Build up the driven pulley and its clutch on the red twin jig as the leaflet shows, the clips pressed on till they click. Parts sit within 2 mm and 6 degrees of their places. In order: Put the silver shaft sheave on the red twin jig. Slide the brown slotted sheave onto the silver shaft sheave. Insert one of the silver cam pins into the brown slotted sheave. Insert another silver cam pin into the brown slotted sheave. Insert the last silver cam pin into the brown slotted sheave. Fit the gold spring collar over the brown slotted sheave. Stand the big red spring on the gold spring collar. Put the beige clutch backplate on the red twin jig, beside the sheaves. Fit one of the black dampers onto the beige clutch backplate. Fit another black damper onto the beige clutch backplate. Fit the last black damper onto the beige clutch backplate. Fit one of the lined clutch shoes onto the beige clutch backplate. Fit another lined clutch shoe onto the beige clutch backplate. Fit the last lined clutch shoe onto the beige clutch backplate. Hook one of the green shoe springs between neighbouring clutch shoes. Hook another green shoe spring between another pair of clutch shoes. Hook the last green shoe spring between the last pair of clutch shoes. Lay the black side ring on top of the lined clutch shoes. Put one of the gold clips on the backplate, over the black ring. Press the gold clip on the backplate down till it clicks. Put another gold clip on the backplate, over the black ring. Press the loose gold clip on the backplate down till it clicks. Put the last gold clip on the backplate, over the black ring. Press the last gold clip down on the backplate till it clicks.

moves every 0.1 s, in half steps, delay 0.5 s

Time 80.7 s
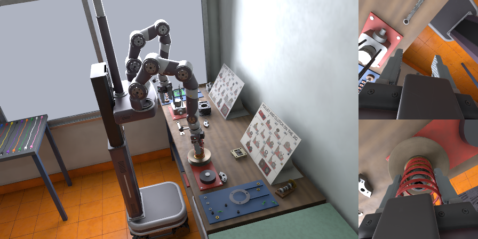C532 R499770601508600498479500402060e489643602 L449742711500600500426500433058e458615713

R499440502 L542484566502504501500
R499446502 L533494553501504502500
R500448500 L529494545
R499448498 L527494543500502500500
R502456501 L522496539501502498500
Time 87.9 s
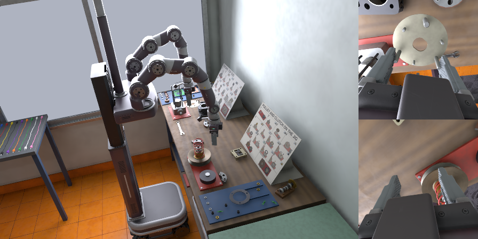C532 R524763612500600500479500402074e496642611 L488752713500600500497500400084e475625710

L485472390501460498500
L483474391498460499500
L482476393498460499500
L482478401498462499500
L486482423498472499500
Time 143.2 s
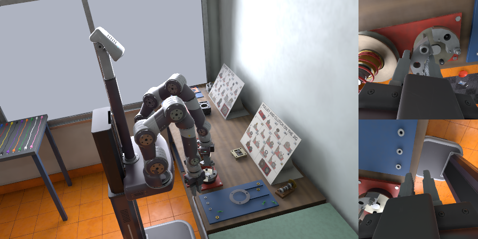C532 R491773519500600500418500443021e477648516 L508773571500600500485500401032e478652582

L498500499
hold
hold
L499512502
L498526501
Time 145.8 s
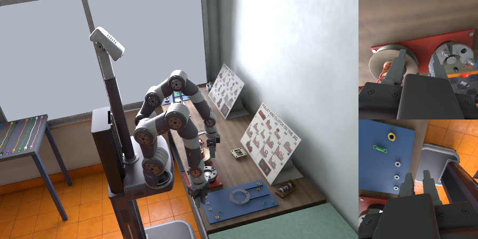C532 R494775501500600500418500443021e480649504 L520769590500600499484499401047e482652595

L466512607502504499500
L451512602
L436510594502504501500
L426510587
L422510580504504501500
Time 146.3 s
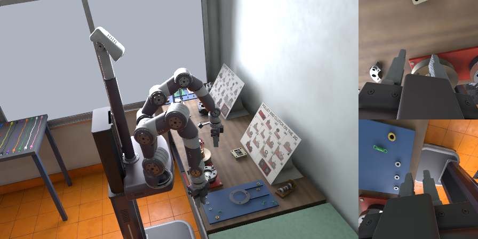C532 R494775501500600500418500443021e480649504 L523773622500600499481499402047e486656612

L424510570
L439508554502502501500
L459504534
L479500517
L492500506
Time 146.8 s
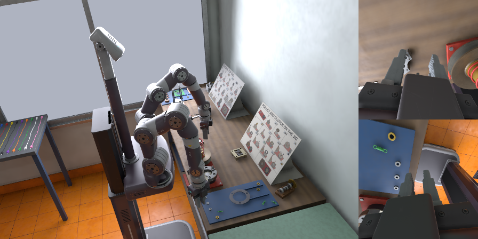C532 R494775501500600500418500443021e480649504 L507775643500600499478499402047e479655628

hold
hold
hold
hold
R498498501 L499498498
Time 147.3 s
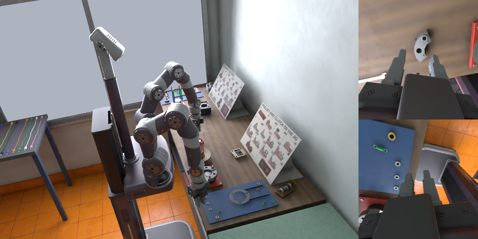C532 R494775501500600500418500443021e480649504 L498777651500600500477500403047e474655634

hold
hold
hold
L497520497
L493542494
L493554494
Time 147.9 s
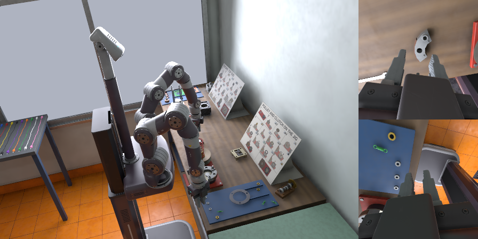C532 R494774502500600500418500443021e480649504 L498777651500600500477500403047e474655634

L497556497
L497548497
L498532499
L498516499
L498504499500498500460
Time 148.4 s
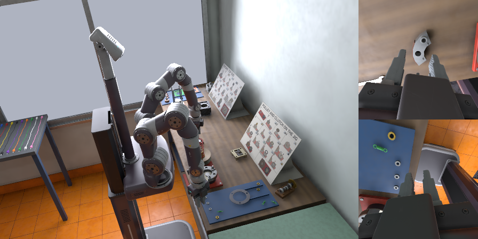C532 R494774502500600500418500443021e480649504 L497786650500600500477500403047e478661637

L498498499500498500460
L498498499500500500469
hold
L499492498
L499468498
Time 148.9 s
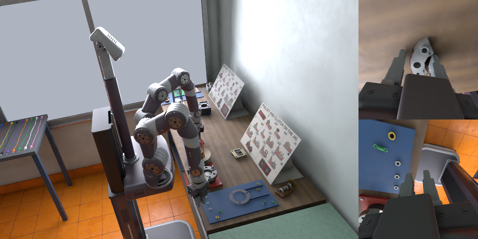C532 R494774502500600500418500443021e480649504 L497792650500600500478500403031e481667639

L499440498
L500416494500496500500
L508406486500490500500
L527420462500476500500
L545446436500458500500
L558472419498448499500
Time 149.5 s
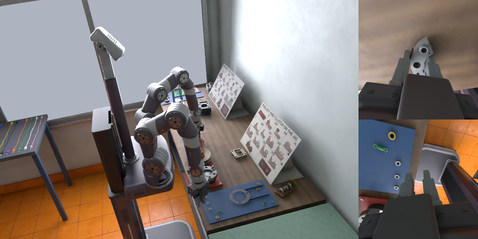C532 R494774502500600500418500443021e480649504 L497784650500600500478500402032e479662637

L562490411496442499500
L559498408496440499500
L551498406498438499500
L542498404499436498500
L531498403497436497500
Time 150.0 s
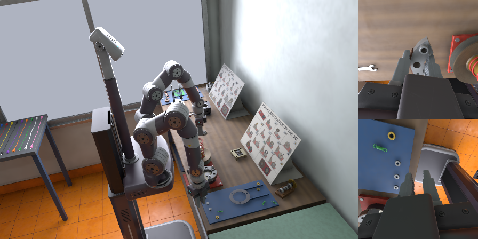C532 R494774502500600500418500443021e480649504 L508769636500600501511501401032e475650623

L519498403497436497500
L508498405496436499500
L494498403496438499500
L481498403498436499500
L469498404498436499500
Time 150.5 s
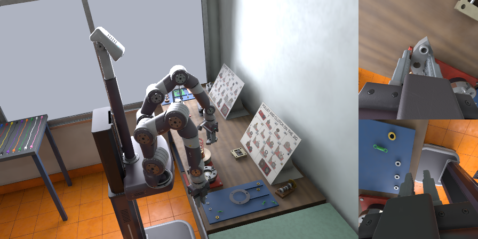C532 R494774501500600500418500443021e480649504 L520769611499600501564501424032e482652608

L458498405496436499500
L447498408496438499500
L438498410498440501500
L434500411498440501500
L434500415498442501500
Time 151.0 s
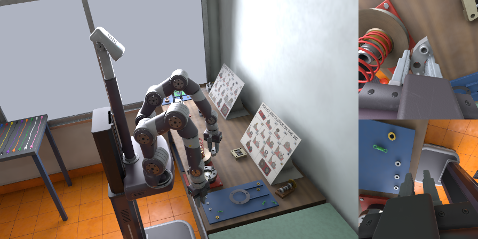C532 R494775501500600500418500443021e480649504 L516769585500600501596500472032e481652593

L444506432498454501500
L461512454498468501500
L479510478498482501500
L491504493498494499500
hold
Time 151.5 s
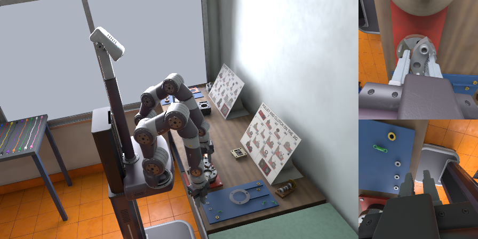C532 R494775501500600500418500443021e480649504 L501769562500600501596500526032e473650579

hold
hold
hold
L499504502
L499510502
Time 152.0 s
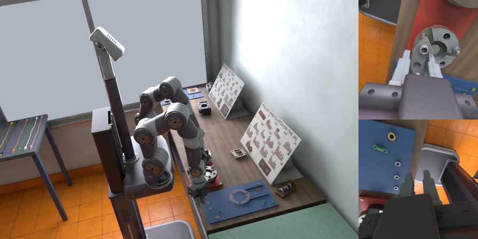C532 R494775501500600500418500443021e480649504 L497771558500600500593500537032e471651574

L499512502
L499512502
L499512502
L498510501
L498506501
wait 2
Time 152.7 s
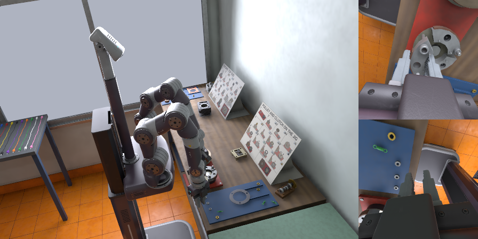C532 R494775501500600500418500443021e480649504 L497773558500600500593500537032e473653573

hold
hold
hold
L499498502
hold
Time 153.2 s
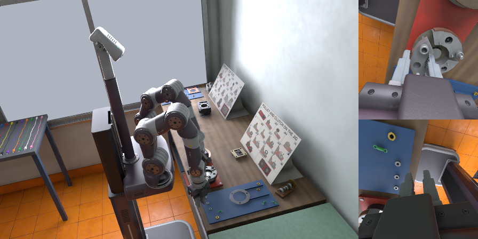C532 R494775501500600500418500443021e480649504 L497776558500600500593500537032e474654573

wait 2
L498512501
L498524501
L499524502
L498518501
L498514501
L498512499
L500506500
hold
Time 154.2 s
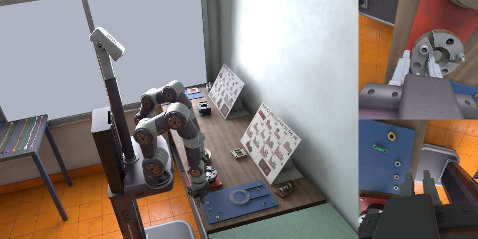C532 R494775501500600500418500443021e480649504 L497780558500600500593500537032e476657572

L498500501
hold
R499500502500498500497 L498500501500498500510
R510502501500484500497 L498500501500498500508
R523504500500468500500 L499496502
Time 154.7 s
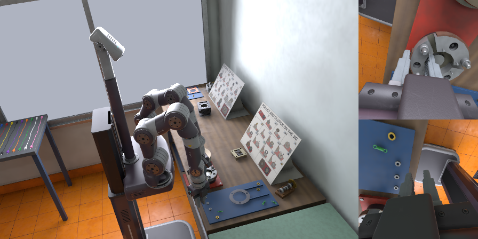C532 R494775501500600500418500443021e480649504 L497782558500600500593500537032e477659571

R535506501500452500500 L499472502
R543508502501442498500 L497444503
R548508501501438498500 L489424518
R548508501500436500500 L482418536
R548508501501436498500 L471430560
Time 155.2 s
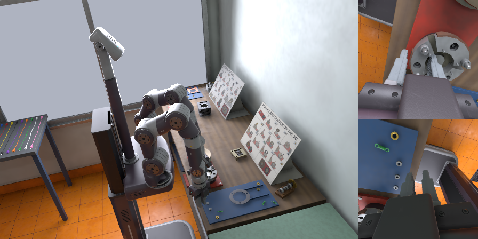C532 R497775501499600500426500433018e482650504 L497782558500600500593500537040e477659571

R545508502501436498500 L458450582
R543508502501440498500 L454464591
R539506501500446500500 L453466593
R529504500501462498500 L453466593
R516502500499478498500 L453466593
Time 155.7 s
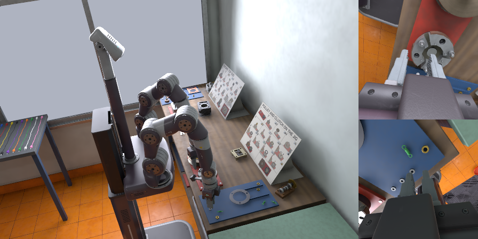C532 R511778501500600501480500402018e490654504 L493763567501600499593500537040e466645581

R506500500499490498500 L453468593
L453470595e429482540
L453482593e440490529
L455500587e469498520
Re502500501 L469538560e528514518
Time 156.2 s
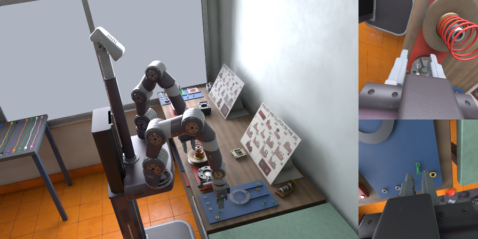C532 R519780502500600500516500401018e495657504 L482755589500600499593500537040e450635597

L485570531
L494566513
L496542505
L496520501
R496498501
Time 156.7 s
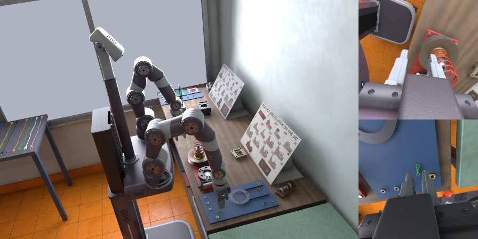C532 R519780502500600500517500402018e495657504 L471754610501600498593500538040e441634605

hold
hold
R500524500499514502500
R500548500499528502500
R500552500500522500500
